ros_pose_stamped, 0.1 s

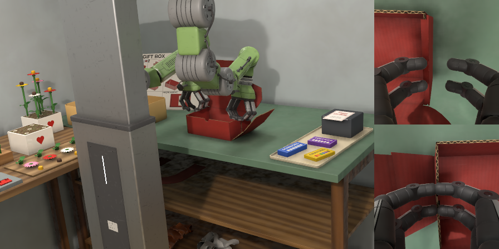R 459 -85 62, -25 5 -97, 5 100 4, 0, tips 18 -6 128, 18 4 128, -18 8 130, -18 -6 130. L 474 153 78, 0 -4 -100, 3 100 -4, 25, tips 18 21 130, 18 -20 130, -18 -20 130, -18 21 130. Base. Camera -1070 -1141 629, 72 63 -29, 63 -77 -9
right_pose: {position: {x: 0.4589, y: -0.0852, z: 0.0622}, orientation: {x: -0.021, y: -0.991, z: -0.024, w: 0.126}}
right_gripper: {position: 0.0000}
right_thumb: {thumb_x: 0.0179, thumb_y: -0.0059, thumb_z: 0.1277}
right_index: {index_x: 0.0184, index_y: 0.0044, index_z: 0.1276}
right_middle: {middle_x: -0.0184, middle_y: 0.0084, middle_z: 0.1296}
right_ring: {ring_x: -0.0184, ring_y: -0.0062, ring_z: 0.1303}
left_pose: {position: {x: 0.4739, y: 0.1525, z: 0.0776}, orientation: {x: 0.015, y: 1.000, z: -0.018, w: 0.002}}
left_gripper: {position: 0.0249}
left_thumb: {thumb_x: 0.0181, thumb_y: 0.0206, thumb_z: 0.1304}
left_index: {index_x: 0.0184, index_y: -0.0203, index_z: 0.1296}
left_middle: {middle_x: -0.0184, middle_y: -0.0204, middle_z: 0.1297}
left_ring: {ring_x: -0.0184, ring_y: 0.0210, ring_z: 0.1303}
base: {forward: 0.0000, left: 0.0000, turn_left: 0.000}

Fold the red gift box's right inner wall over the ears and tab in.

right_pose: {position: {x: 0.4572, y: -0.0866, z: 0.0563}, orientation: {x: -0.025, y: -0.991, z: -0.022, w: 0.128}}
right_thumb: {thumb_x: 0.0188, thumb_y: 0.0068, thumb_z: 0.1192}
right_index: {index_x: 0.0184, index_y: -0.0158, index_z: 0.1134}
right_middle: {middle_x: -0.0184, middle_y: -0.0162, middle_z: 0.1119}
right_ring: {ring_x: -0.0184, ring_y: 0.0170, ring_z: 0.1118}
left_pose: {position: {x: 0.4734, y: 0.1527, z: 0.0687}, orientation: {x: 0.015, y: 1.000, z: -0.017, w: 0.001}}
left_gripper: {position: 0.0254}
left_thumb: {thumb_x: 0.0181, thumb_y: 0.0204, thumb_z: 0.1298}
left_index: {index_x: 0.0184, index_y: -0.0210, index_z: 0.1305}
left_middle: {middle_x: -0.0184, middle_y: -0.0211, middle_z: 0.1305}
left_ring: {ring_x: -0.0184, ring_y: 0.0213, ring_z: 0.1304}
